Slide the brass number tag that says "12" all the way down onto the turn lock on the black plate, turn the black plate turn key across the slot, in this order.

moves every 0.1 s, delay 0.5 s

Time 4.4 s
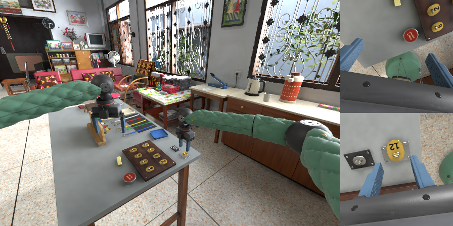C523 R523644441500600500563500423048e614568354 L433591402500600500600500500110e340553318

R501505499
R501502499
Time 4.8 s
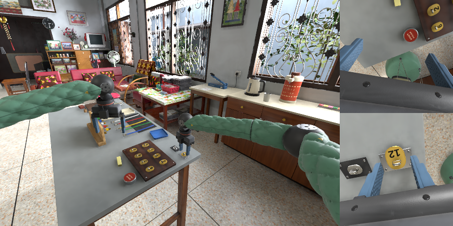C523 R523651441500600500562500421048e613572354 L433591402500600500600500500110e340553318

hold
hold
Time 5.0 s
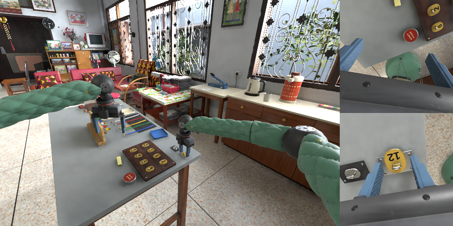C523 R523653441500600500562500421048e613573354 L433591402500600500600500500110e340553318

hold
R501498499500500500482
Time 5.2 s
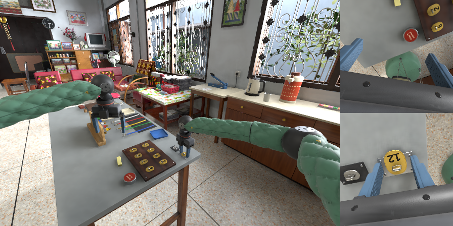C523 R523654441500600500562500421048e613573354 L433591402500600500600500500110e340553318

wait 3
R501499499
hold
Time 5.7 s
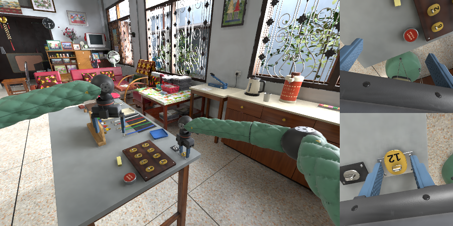C523 R523654441500600500562500421048e613573354 L433591402500600500600500500110e340553318

R501498499500500500492
R501496499
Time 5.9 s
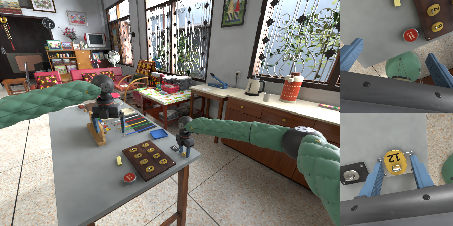C523 R523654441500600500562500421035e613573354 L433591402500600500600500500110e340553318

R500494499
R500492499
R501490499
R501488499
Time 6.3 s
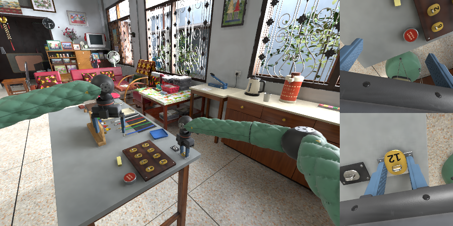C523 R523654441500600500562500421035e613573354 L433591402500600500600500500110e340553318

R500488500
R498490502500501500500
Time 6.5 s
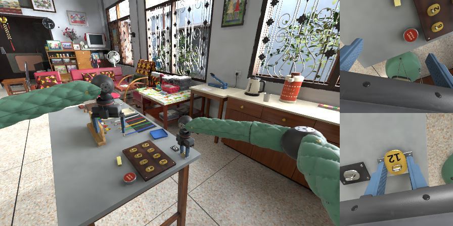C523 R523653441501600500562499421035e613573354 L433591402500600500600500500110e340553318

R494491508
R487492516
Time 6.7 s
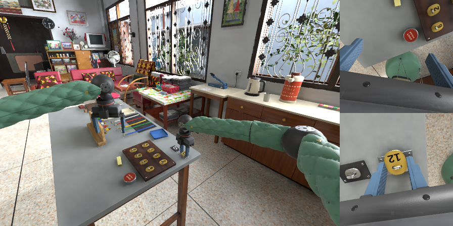C523 R523651441501600500562499421035e613572354 L433591402500600500600500500110e340553318

R482494522501501500500
R481496525
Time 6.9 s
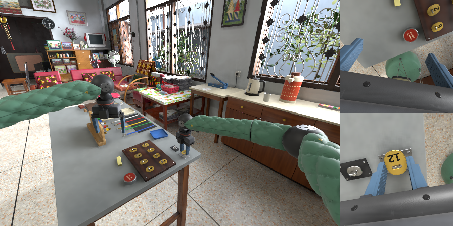C523 R523649441500600500562500421035e613571354 L433591402500600500600500500110e340553318

R483498523
R485499520500501500500
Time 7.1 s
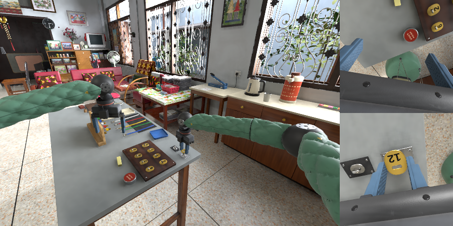C523 R522648443500600500561499421035e612570355 L433591402500600500600500500110e340553318

R488501516
R492501510
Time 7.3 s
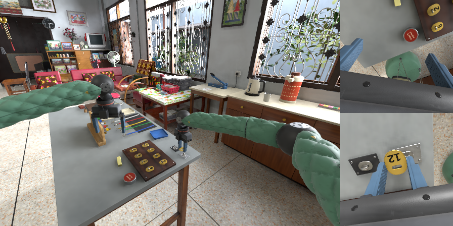C523 R518647448500600500561499421035e606570357 L433591402500600500600500500110e340553318

R496502505
R499503501
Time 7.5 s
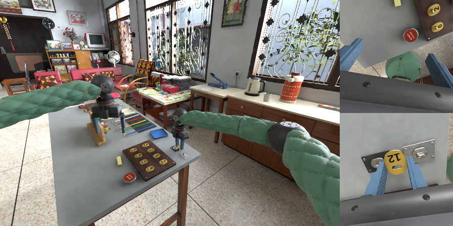C523 R515646453501600500560500420035e599570359 L433591402500600500600500500110e341553318

R501503499
R501502499
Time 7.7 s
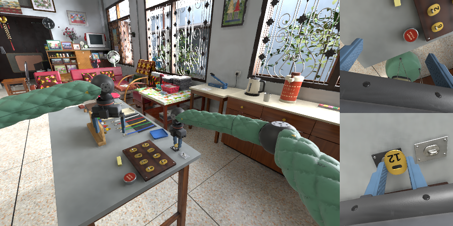C523 R512647456501600499560499420035e594571360 L433591402500600500600500500110e341553318

R501500499
hold
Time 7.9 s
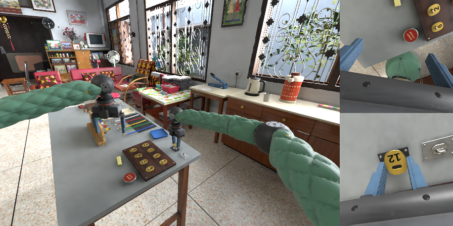C523 R511648458501600500560499420035e591572361 L433591402500600500600500500110e341553318

hold
hold
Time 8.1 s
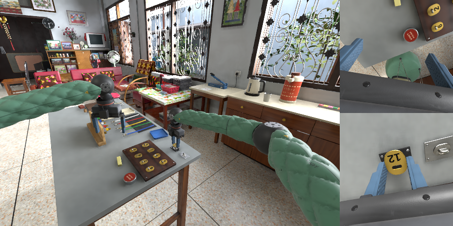C523 R511649458501600500560499420035e591572361 L433591402500600500600500500110e341553318

R501500499501501501500
R501502499
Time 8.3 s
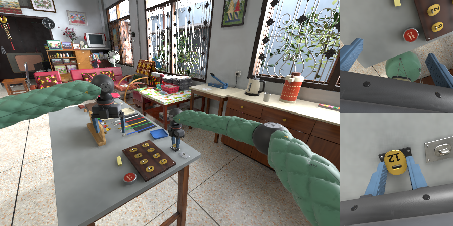C523 R510649458501600500560499420035e591573361 L433591402500600500600500500110e340553318

R501504499500501500500
R501504499
R501504499
R501504499
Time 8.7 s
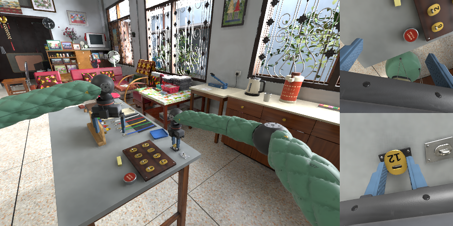C523 R510649458501600500560499420035e591573361 L433591402500600500600500500110e341553318

R501504499
R501503499
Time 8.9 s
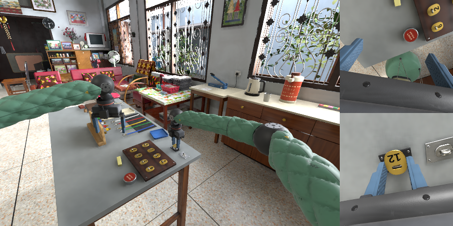C523 R511650458500600500559500419035e591573361 L433591402500600500600500500110e341553318

R501502499
R501502499
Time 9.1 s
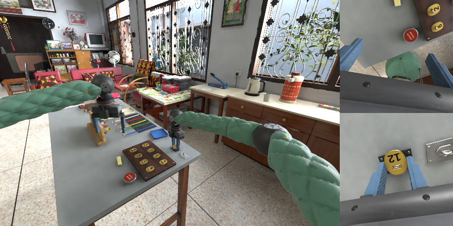C523 R511651458500600500559500419035e591574361 L433591402500600500600500500110e341553318

hold
hold
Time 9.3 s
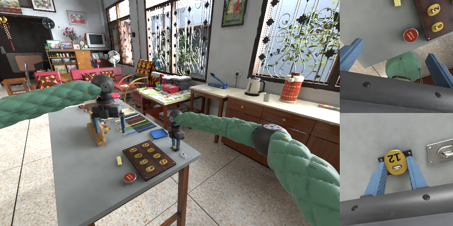C523 R511653458500600500559500419035e591575361 L433591402500600500600500500110e341553318

R501500499500500500510
hold
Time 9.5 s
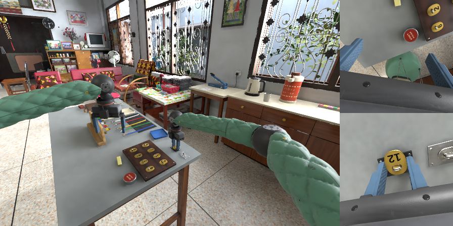C523 R511653458500600500559500419035e591575361 L433591402500600500600500500110e341553318

hold
hold
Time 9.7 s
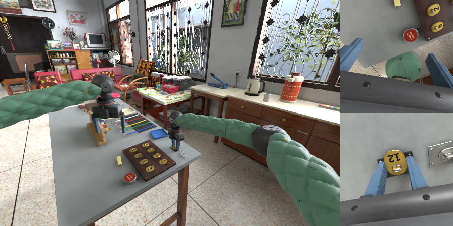C523 R511654458500600500559500419035e590575361 L433591402500600500600500500110e341553318

R500497498500499500500
R498493496500497500500
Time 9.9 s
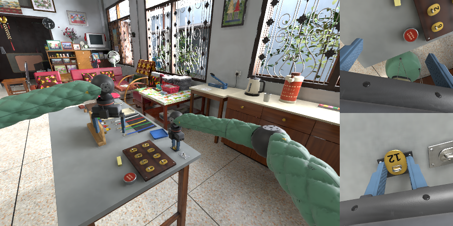C523 R511654458500600500559500419041e590575361 L433591402500600500600500500110e341553318

R497492496500503500500
R499494497500516500500
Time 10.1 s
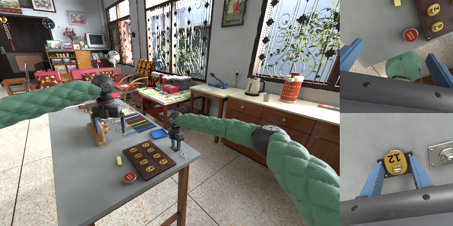C523 R511654458500600500559500419045e590575361 L433591402500600500600500500110e341553318

R501497498500532500500
R501498499500545500500e487503502
R501498499500552500500
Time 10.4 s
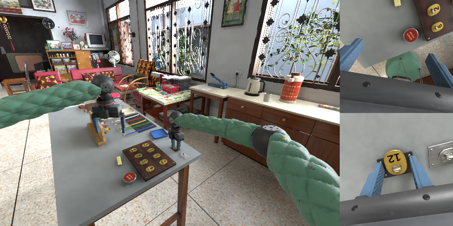C523 R510653458500600500560500420045e591575361 L433591402500600500600500500110e341553318

R501498499501557500500
R501499499501557500500
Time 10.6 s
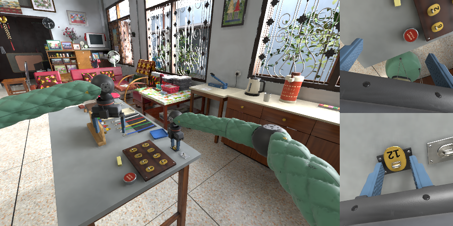C523 R510652457500600500553500415045e591574361 L433591402500600500600500500110e341553318

R501499499500554500500
R501498499500548500500
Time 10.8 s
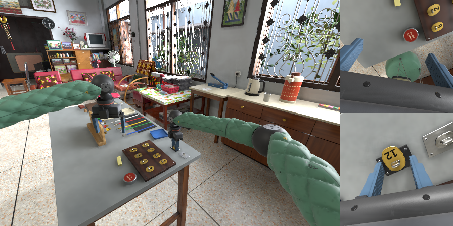C523 R510652457500600500525500403045e591574361 L433591402500600500600500500110e341553318

R501498499500537500500
R500498499501523500500
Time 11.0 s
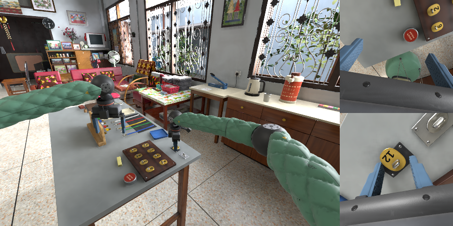C523 R510653457500600500485500401045e591574361 L433591402500600500600500500110e341553318

R500498498501511500500
R501498498
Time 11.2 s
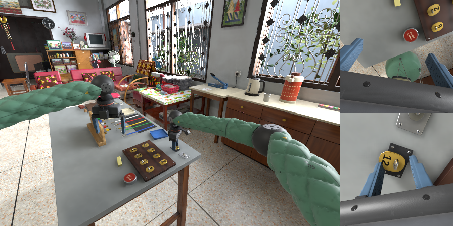C523 R510653457500600500449500414045e590574361 L433591402500600500600500500110e340553318

hold
hold
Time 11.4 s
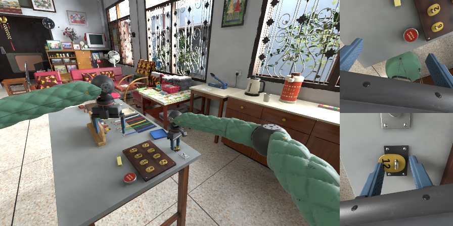C523 R510653457500600500427500431045e590574361 L433591402500600500600500500110e341553318

R501499499500499501460
R501499499500499501460
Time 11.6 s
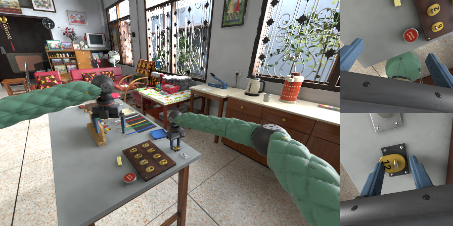C523 R509653457501600500421501438045e591574361 L433591402500600500600500500110e341553318

R501498499500500500460
R500498499500500500461
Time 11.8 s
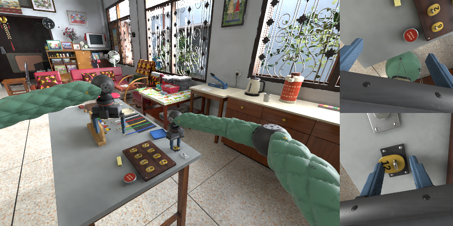C523 R510653457501600500421501439045e591574361 L433591402500600500600500500110e340553318

R500498499500500500500
hold
R501498499500496500500
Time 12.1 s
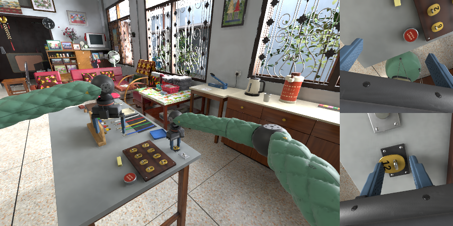C523 R510653457500600500421500438045e591574361 L433591402500600500600500500110e341553318

R501498500500489500500
R501498500500478500500
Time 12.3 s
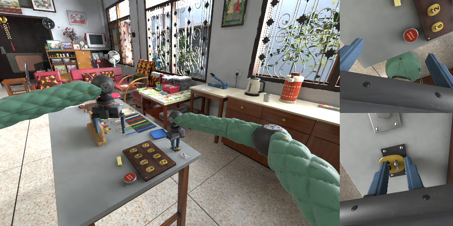C523 R510653457500600500421500438007e591574361 L433591402500600500600500500110e340553318

R501498500500467500500
R501498500500459500500
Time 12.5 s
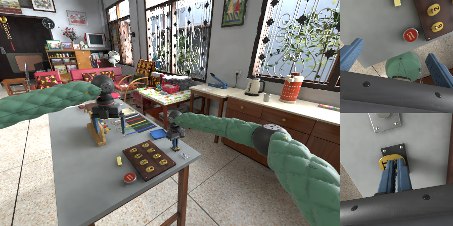C523 R510653457500600500421500438006e591574361 L433591402500600500600500500110e340553318

R501498500500453500500
R501498500500448500500
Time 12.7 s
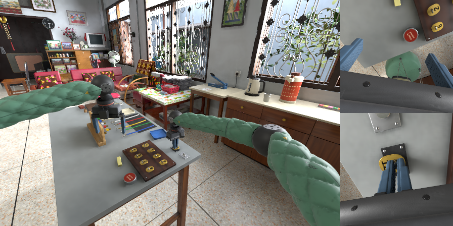C523 R510653457500600500424500435006e591574361 L433591402500600500600500500110e340553318

R501498500500448500500
R501498500500450500500
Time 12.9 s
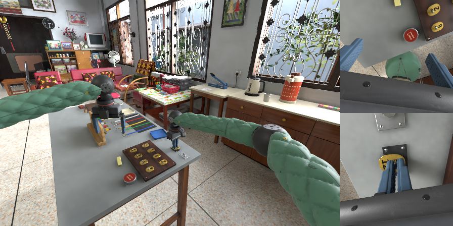C523 R510653457500600500437500423006e591574361 L433591402500600500600500500110e340553318

R501498500500456500500
R501498500501463500500
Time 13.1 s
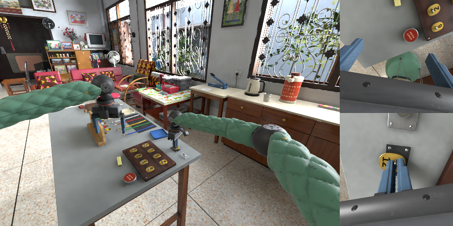C523 R510653457500600500462500407006e591574361 L433591402500600500600500500110e340553318

R501498500501473500500
R501498500500483500500
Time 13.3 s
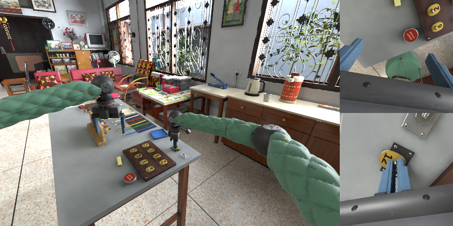C523 R510653457500600500499500400006e590575361 L433591402500600500600500500110e341553318

hold
hold
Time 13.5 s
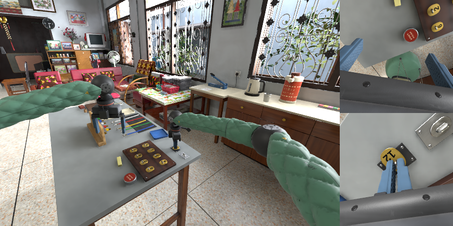C523 R510653457500600500531500405006e590575361 L433591402500600500600500500110e341553318

hold
R501498500501500500540
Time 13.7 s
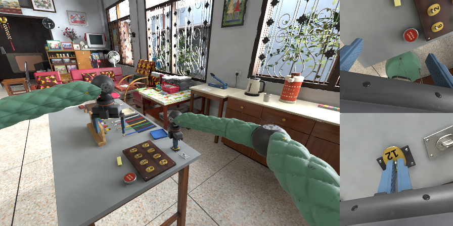C523 R510653457500600500553500415006e591575361 L433591402500600500600500500110e341553318

R501498500501500500540
R501498500501500500540
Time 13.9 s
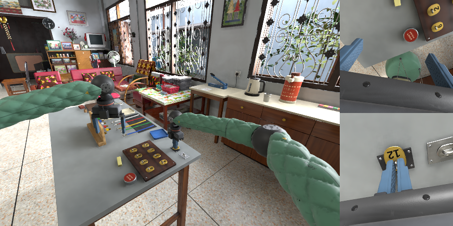C523 R510653458500600500561499421006e590575361 L433591402500600500600500500110e341553318

R501498499500500500529
R501498498
hold
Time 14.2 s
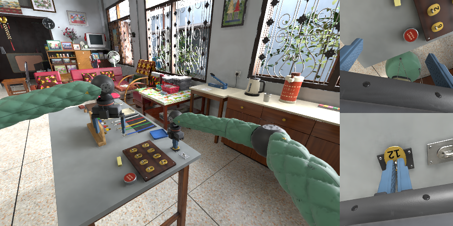C523 R510653458500600500562499421006e590575361 L433591402500600500600500500110e341553318

hold
R501497499
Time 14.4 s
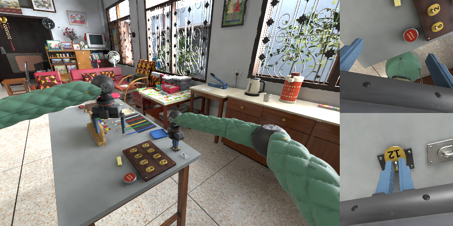C523 R510653458500600500562500421031e590575361 L433591402500600500600500500110e341553318

R501492499
R500484499
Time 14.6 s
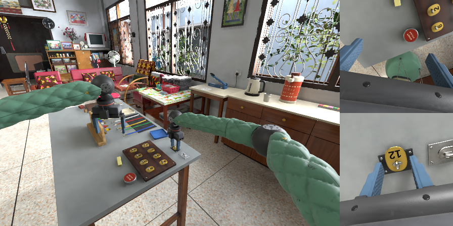C523 R510653458500600500562500421050e590575361 L433591402500600500600500500110e341553318

R499473497
R497461496
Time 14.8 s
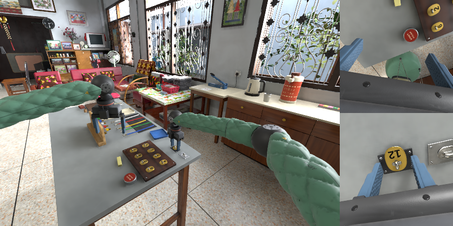C523 R510652458500600500562500421050e590575361 L433591402500600500600500500110e341553318

R495452494
R491450491
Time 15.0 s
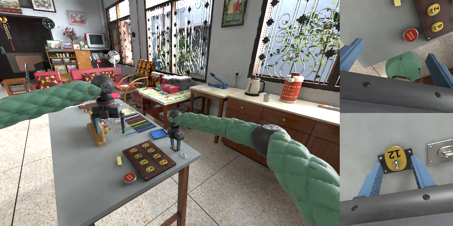C523 R510652458500600500562500421050e590574361 L433591402500600500600500500110e340553318

R490459491e490482502
R491471492
